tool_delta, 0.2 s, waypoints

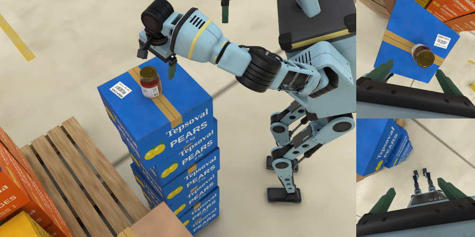R 92 793 1077, 0 100 0, 12 0 99, 110. L -144 818 846, -14 98 10, -73 -17 66, 110. Camera 2097, -8 79 61, 100 9 0

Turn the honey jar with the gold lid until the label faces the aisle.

R500500500 L505505504499501497500
